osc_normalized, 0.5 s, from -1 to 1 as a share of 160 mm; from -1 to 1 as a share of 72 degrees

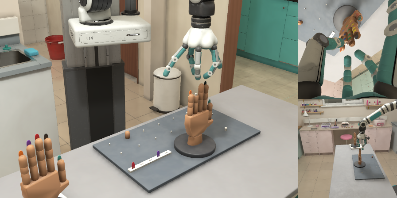R 626 217 278, 5 0 -100, 100 8 5, 31, tips 0 -24 145, 99 -32 140, 14 19 146, -13 19 146, -99 -32 140. Base. Camera 1578 -270 685, -86 29 -43, 32 95 1

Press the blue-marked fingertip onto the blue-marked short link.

[-0.477, -0.600, -0.419, 0.001, 0.018, -0.207, 0.43, 0.000, -0.015, 0.005, 0.039, -0.016, -0.036, 0.012, 0.009, 0.000, -0.005, 0.008, 0.005, -0.037, -0.015, -0.030, 0.000, 0.000, 0.000]
